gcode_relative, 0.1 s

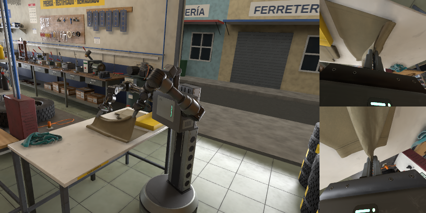R 469 -562 95, 52 -23 -82, 80 47 38, 5. L 321 -163 200, 23 -36 -90, 92 38 9, 4. Base. Camera 1107 1142 757, -60 -75 -29, -79 61 7

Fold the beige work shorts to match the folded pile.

T1 G91 G1 X-0.1 Y-0.3 Z-0.8 A0.0 B0.0 C0.0 S2.0
T2 G91 G1 X-1.0 Y-0.8 Z0.1 A0.0 B0.0 C0.0 S5.6
